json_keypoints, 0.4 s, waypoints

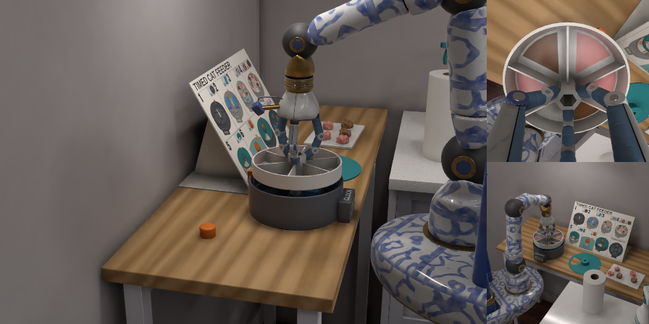R 382 157 134, 3 -2 -100, 45 -89 3, 28, tips 0 -22 145, 19 11 145, -19 12 145. Base. Camera -459 1245 641, 63 -69 -36, -74 -67 -2
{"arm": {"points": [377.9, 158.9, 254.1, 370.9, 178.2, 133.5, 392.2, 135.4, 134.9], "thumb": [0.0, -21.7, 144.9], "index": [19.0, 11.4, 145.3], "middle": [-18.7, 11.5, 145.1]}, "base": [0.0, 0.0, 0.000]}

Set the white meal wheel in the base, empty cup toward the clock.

{"arm": {"points": [378.9, 159.1, 225.8, 375.3, 172.1, 105.4, 390.2, 142.2, 106.4], "thumb": [0.0, 9.4, 125.9], "index": [-18.3, -11.3, 113.3], "middle": [18.7, -10.6, 113.6]}}
